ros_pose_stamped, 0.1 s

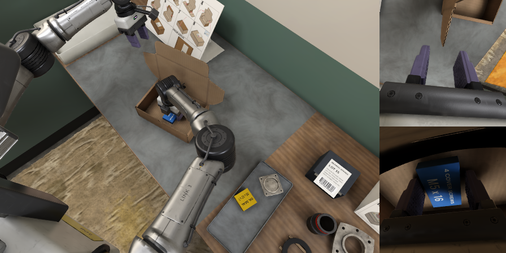R 578 13 19, 0 0 -100, -4 -100 0, 65. L 678 187 255, -7 -27 -96, -100 6 5, 40. Base. Camera 193 -299 878, 38 23 -90, 48 -88 -2
right_pose: {position: {x: 0.5780, y: 0.0131, z: 0.0195}, orientation: {x: -1.000, y: 0.022, z: 0.001, w: 0.002}}
right_gripper: {position: 0.0653}
left_pose: {position: {x: 0.6785, y: 0.1865, z: 0.2553}, orientation: {x: 0.683, y: -0.717, z: 0.075, w: 0.118}}
left_gripper: {position: 0.0400}
base: {forward: 0.0000, left: 0.0000, turn_left: 0.000}

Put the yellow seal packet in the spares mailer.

right_pose: {position: {x: 0.5780, y: 0.0121, z: 0.0635}, orientation: {x: -1.000, y: 0.022, z: 0.001, w: 0.002}}
left_pose: {position: {x: 0.6784, y: 0.1865, z: 0.2551}, orientation: {x: 0.682, y: -0.717, z: 0.076, w: 0.119}}
base: {forward: 0.0000, left: -0.0001, turn_left: 0.000}
